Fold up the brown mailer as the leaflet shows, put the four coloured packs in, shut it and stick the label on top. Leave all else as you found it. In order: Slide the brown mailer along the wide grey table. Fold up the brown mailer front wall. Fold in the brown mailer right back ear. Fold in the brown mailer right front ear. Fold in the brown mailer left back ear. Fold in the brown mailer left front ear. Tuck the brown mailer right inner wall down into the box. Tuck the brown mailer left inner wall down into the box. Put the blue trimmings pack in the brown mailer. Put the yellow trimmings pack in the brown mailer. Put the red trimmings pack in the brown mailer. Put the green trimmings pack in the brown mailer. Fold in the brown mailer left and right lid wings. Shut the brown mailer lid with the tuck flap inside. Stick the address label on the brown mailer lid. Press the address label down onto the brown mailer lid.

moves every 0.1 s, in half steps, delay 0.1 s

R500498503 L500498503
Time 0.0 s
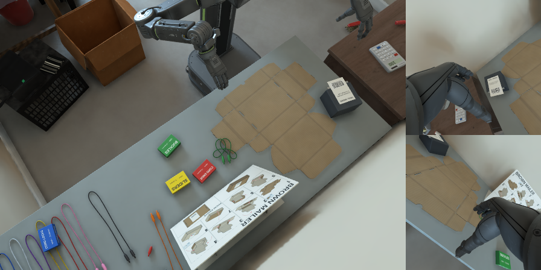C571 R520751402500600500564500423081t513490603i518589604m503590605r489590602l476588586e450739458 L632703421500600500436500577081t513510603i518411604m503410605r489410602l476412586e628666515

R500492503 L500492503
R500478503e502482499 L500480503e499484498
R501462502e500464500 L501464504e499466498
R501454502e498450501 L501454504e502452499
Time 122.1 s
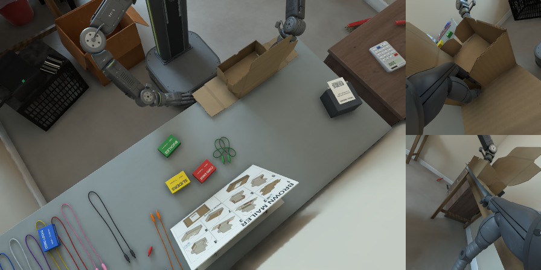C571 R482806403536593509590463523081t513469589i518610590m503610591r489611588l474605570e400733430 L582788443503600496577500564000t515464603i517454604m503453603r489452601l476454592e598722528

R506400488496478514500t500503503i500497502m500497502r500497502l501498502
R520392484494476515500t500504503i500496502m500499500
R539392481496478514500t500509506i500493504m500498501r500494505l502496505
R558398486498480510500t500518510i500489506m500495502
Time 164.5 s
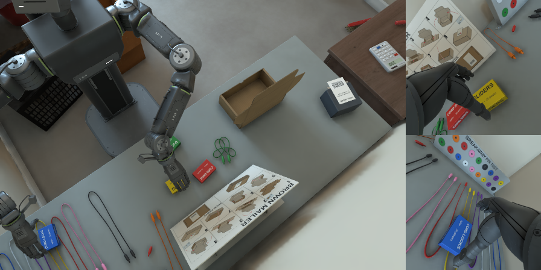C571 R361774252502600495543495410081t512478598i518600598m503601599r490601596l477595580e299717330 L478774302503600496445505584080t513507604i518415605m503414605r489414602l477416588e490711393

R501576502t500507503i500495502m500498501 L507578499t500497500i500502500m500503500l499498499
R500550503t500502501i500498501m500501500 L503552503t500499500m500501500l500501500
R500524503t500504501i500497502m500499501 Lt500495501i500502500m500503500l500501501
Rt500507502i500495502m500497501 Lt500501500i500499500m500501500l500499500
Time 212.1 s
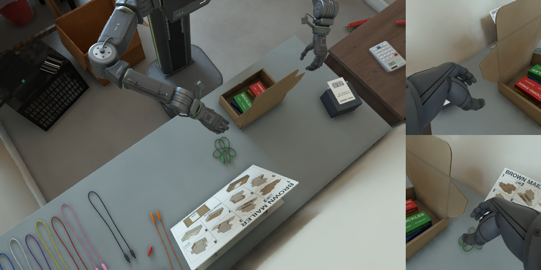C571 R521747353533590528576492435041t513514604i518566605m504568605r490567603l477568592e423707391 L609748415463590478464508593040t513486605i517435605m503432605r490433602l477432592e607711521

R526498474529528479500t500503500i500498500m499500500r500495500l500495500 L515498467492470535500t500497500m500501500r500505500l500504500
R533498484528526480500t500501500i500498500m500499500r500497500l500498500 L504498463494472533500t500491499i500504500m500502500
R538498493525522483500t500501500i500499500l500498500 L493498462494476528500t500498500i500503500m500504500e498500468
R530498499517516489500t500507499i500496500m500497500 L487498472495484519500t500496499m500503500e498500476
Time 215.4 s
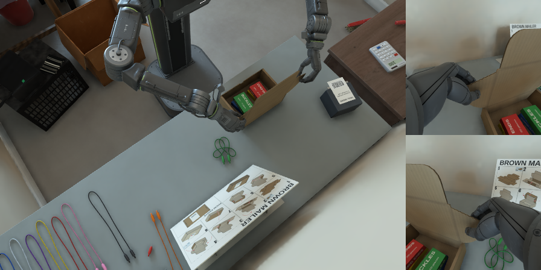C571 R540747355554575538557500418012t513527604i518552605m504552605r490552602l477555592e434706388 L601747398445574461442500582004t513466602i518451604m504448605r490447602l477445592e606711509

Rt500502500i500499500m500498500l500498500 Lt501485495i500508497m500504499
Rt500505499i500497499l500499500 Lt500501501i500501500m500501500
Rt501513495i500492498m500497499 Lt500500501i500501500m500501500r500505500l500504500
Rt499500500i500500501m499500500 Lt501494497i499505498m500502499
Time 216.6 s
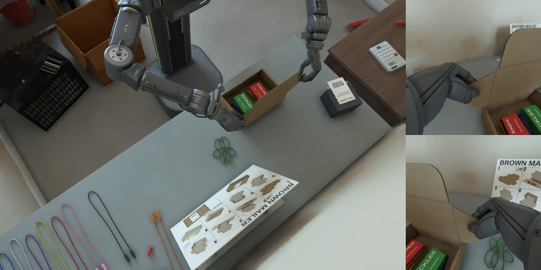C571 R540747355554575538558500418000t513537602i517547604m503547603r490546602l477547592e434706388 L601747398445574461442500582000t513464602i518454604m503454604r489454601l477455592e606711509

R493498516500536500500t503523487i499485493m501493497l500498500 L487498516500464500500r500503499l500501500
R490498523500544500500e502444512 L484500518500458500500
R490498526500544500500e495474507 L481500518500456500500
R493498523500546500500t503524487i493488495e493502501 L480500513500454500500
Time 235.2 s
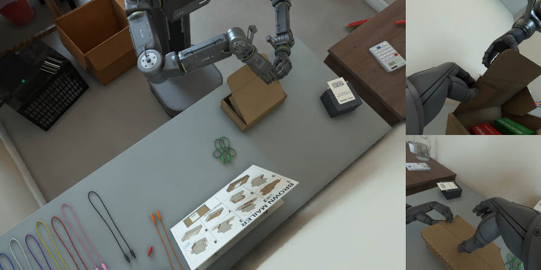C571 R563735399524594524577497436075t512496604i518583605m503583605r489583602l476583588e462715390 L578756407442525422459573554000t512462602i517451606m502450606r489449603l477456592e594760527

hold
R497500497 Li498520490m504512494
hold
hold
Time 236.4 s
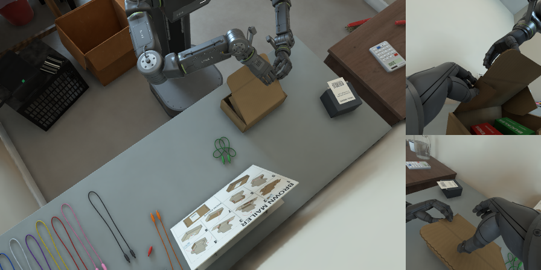C571 R562738399522594526578499437075t512496604i518583605m503583605r489583602l476583588e461717389 L578756407442525422459573554000t512463602i522453605m500451605r488450603l477456592e594760527

R483550517506500508500 Lt502471482i495513494m504511494
R484550518505502506500
R486550514505508506500t499501500i500498500m500499500r500499500l500501500
R486550508503512503500 Li497514494m503513494
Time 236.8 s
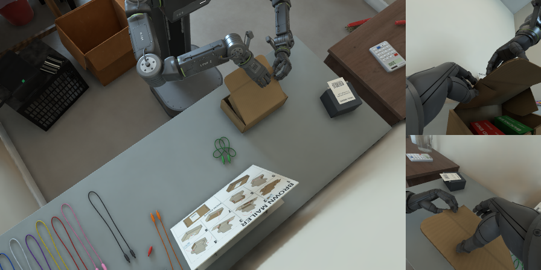C571 R559745401518594529577504437076t515495604i518584605m503583605r489584602l477583589e460720389 L577757407442526422459573555000t510464603i520454605m502451605r488448604l477456592e594760527

R488546502497516497500t498503500r500496500l500498501
R490540498491514489500t498510501i500495501m500498500 Lt506470482i497512495m502514493r502510497
R493532495483510483500t498519501i500491501m500495500r500494500l500495502e475522497 Lt508469481i497507497m500515492r502511496
R496526495476504476500t499530500i499486501m500492500 Lt509468480r502512496
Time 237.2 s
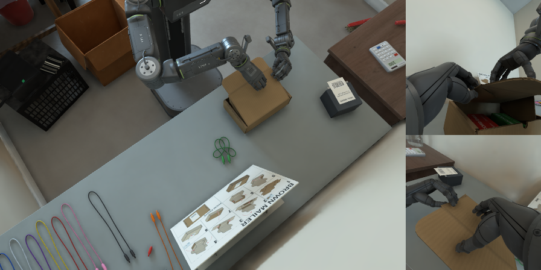C571 R558752401524594524572500430069t515498604i518577606m503581605r489579602l477580590e457725389 L578757407442526422459573555000t506465603i518458604m507453604r488445605l477456592e594760527

R499520496470502473500t499527499i500488500m500493500r500495500l500495502 Lt511467480i499509496m498515491r502514495
R500514497469500471500t500529495i500486499m500490500r500495500l500496501 Lt512467480i499508496
R499512496472500471500t499516496i500488498m500488499r500493500l500493501 Li499504498m498513492
R501510494473500473500t497484501i500504500m500495500r500494500l500497500 Lt516466480i499500500m500510495r502513495
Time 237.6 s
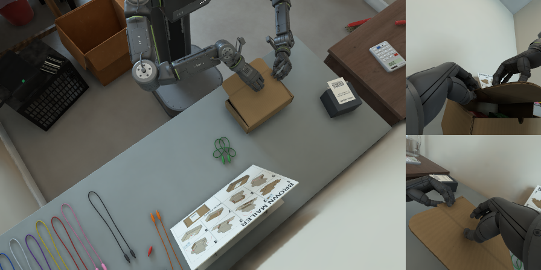C571 R558754400538592509569478431022t515531601i517560605m503569605r489573602l477573592e453729389 L578756407442526422459573554000t502466602i519461602m502454604r488448604l477456592e594760527

R501512494473500473500i500505500m500496500r500493500l499495500 Lt517466479m501509495r501510497
R502512493474500474500t496475503r500495500l500496500 Lt518465479i499502499m502508496r501509497
R500512497478500479500t495478502l500496500 Li499503498
R500510500486500486500t495479501 Lt522464477i499511493r502511496
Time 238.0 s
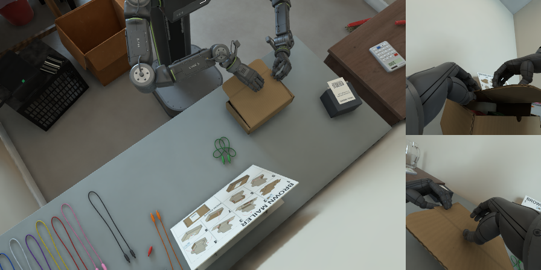C571 R559755398550586498565460435033t516520603i518565605m503565605r489566602l477569592e450733389 L577757407442526422459573554000t501467602i517462602m503454604r487446605l477456592e594760527

Rt494480501l500499500 Li499509494
Rt493481500 Lt523463476i500507496
Rt493482500 Li500505497l503503498
Rt493482500 Lt524462475l502503499
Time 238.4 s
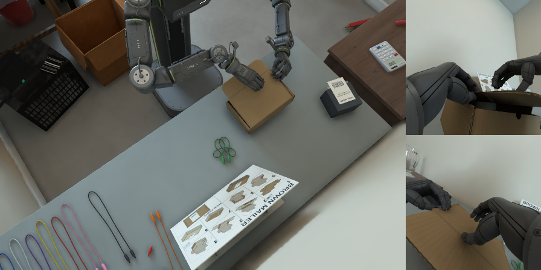C571 R560755398554584494563455437038t515515604i518565605m503565605r490566602l477567592e449736390 L577757407442526422460574554000t502468603i516464600m503455604r488446604l478456592e594760527

Rt492482499 Ll500502499
Rt492482499 Ll497500500
Rt492482499 L501496502i501505498r501512495l496500500
R500510503 L503502503i501504498l495500500
R504514505t491483499 L507508505l495500500
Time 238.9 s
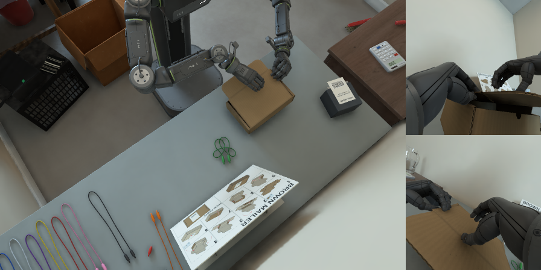C571 R560755398555584494563455437039t514514605i518565605m503565605r490566602l477567592e449736390 L577757407442526423460574554000t502468603i516464601m503455604r489446604l478457591e594760527

R506516508e510504502 L508514507501500502500r501511496l495499500
R506518508 L509516508t523461474i500503498l495499501
R506518508 L510514510l495499501
R506518508t492484498 L509514511
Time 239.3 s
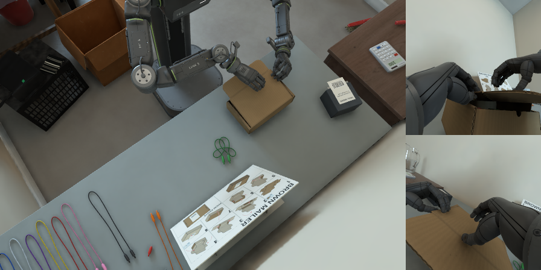C571 R561756399554584494563455437039t513514605i518565605m503565605r490566602l477567592e451737390 L579759408442525423460574554000t503468603i517464601m504454604r489446604l476456592e594760527

R506516508 L509516511i500503499l496499500
R508516507t492485498 L510516510
R509516508t492486499 L510518510
R509516508t493488499 L510518510
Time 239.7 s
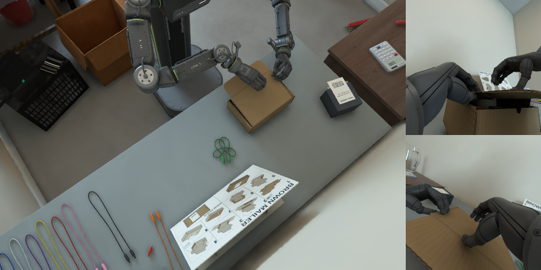C571 R563758400554584494563455437040t512512604i518565605m503565605r490566602l477567592e452738391 L580763410442525423460574554000t503468603i518464601m504454604r489446604l473455592e593760528

R508516509t493490499 L510518510l507503499
R509512511t494483498i500506500m500507500r500507500l500507500 L510518510r500511495l505502499
R523494525497492500500t494477497i500511500m500512500r500512500l501508500 L506516508
R534476539496484498500t495482498i500505500m500505500r500505500l500505500 L504514505
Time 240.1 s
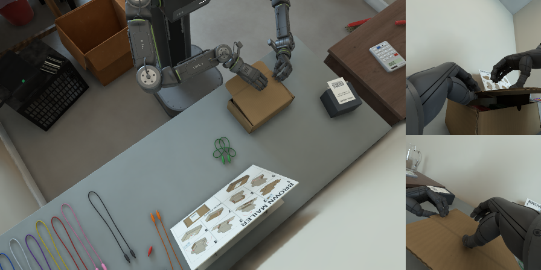C571 R564760402554584494563455437045t511511603i518568605m503568605r489569602l477572592e454739392 L581766411442525423460574554000t504468603i518464602m504454604r489447604l478457591e593760529

R526474546t498480497i500506500m500506500r500506500l500505499
R510480541t504483497i500509500m500509500r500509500l499508497e516492500
R492490535t506492500i500506501m500508500e504496499 Lm500510495r501511496
R485494530t505504502i500499501m500503500l500505498
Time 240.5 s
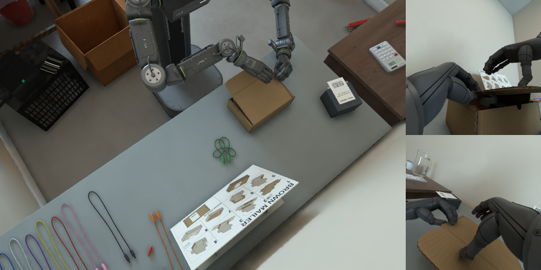C571 R568756409555583497567453442078t508489601i518579605m503579605r489580603l477580590e459738392 L582766411442524423460574554000t504467603i518463602m504452605r488445604l478457591e593761529

R486496521t503517504i500490501m500496500
Rt502526503i500486501m500493500
Rt501522501
R498500501t500491499i500510499m500504500r500498500l500499501
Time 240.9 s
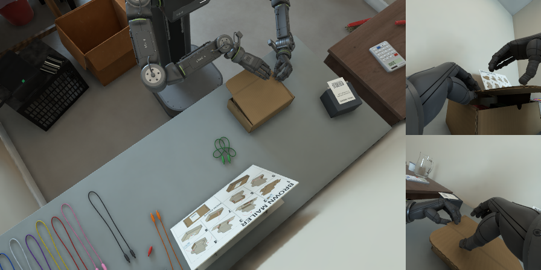C571 R566756412555583497567453442052t512508605i518569607m503576605r489583602l477583588e459738392 L582766411442525422460574554000t505467603i518462602m503452605r489445604l478457591e593761529

Rt500484499i500516498m500508500r500500499l500501500
hold
Rt500495500r500501500l500501500
hold
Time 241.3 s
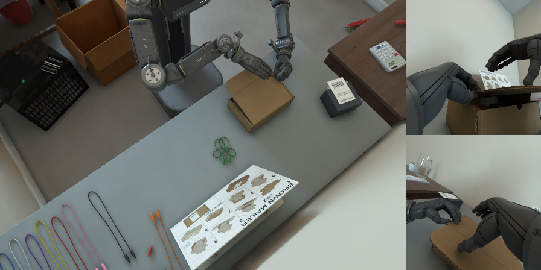C571 R566756412555583497567453442074t512496604i518582605m503582605r489583602l477583588e459738392 L582766411442525422460574554000t505467603i518462602m503452605r489445604l478457591e593761529

hold
R501498502
hold
hold
hold
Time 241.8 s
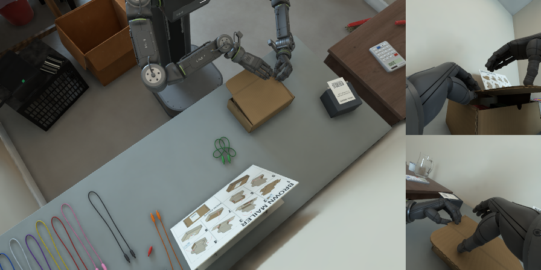C571 R566756412555583497567453442075t512496605i518583605m503583605r489583602l477583588e459738392 L582766411442525422460574554000t505467603i518462602m503452605r489445604l478457591e593761529

R493512498500506500500t500499500m500501500r500501500
R488526494503510500500t500498500i500501500m500502500r500502500l500501500
R489540493503514500500
R494548492501512502500t499498499m500501500r500500499
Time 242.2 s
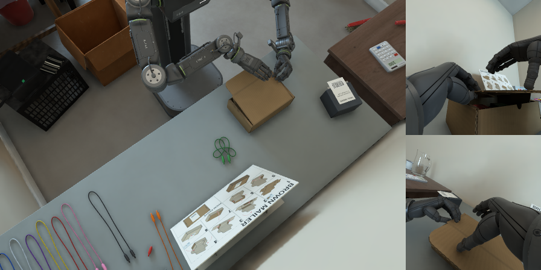C571 R565759411555583495564454439075t515497605i518584605m503584605r489585602l477584588e459741393 L582767411442525422460574554000t504467603i518463602m503452605r489445604l478457591e593761529

R501550489500510500500m500499500r500499500
R504548486497508500500t497499499i500497500m500497500r500498500l500499501e502522509 Ll504501499
R506542482495506497500t497502500i500496501m500499500r500498500
R508536481493502495500t497510501i500493501m500497500 Lr500511495l498500500
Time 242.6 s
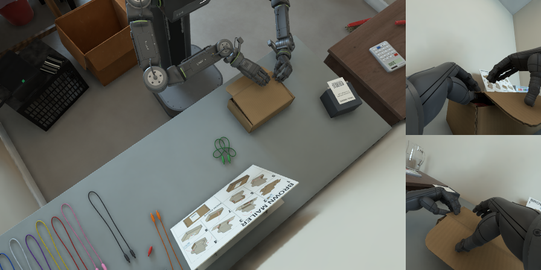C571 R566765410555584493561454436075t516495605i518582605m503583605r489583602l477583589e459744394 L582768411442525422460574554000t504467603i518463602m503452605r489445604l480457591e593761529

R506524485t496502500i500499500m500499500r500499500 Ll496497501
Rt495502500i500502500
Lr500510496l499500500
Rt494502500
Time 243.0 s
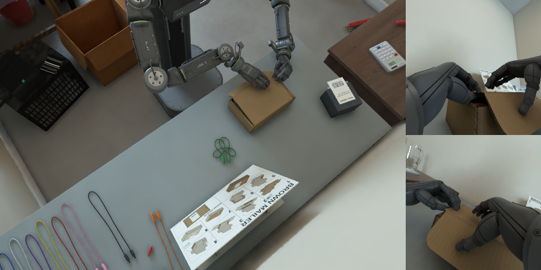C571 R567768408556582491560452436073t516496604i518581606m503581605r489582602l477582589e459746395 L582768411442525422460574554000t504467603i518463602m503452605r489445603l477455591e593761529

Rt494502500
R499504498t493502500 Ll504502499
hold
R499504498503500503500t497502500i500498500r500497500l500498501 Lr500509496l499500500
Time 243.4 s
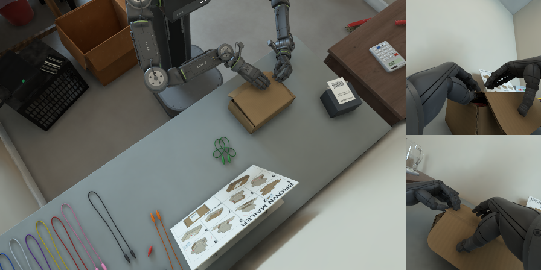C571 R567769408556582491560452436073t514496604i518582606m503581605r489582602l477582589e459746395 L582768411442525422460574554000t504467603i518463602m503452605r489444603l480457591e593761529

R502504496509498508500t498509501i500497500m500498500 L498492501l497498501
R503502495512498511500t499517501i500493501m500495500r500497500l500497501 L498488501
R503496495506498508500t500528499i500488501m500492500r500498500 L498484501
R502490493501500502500m500493500r500497500l500498501 L498484501i499505497r500508497l499501500
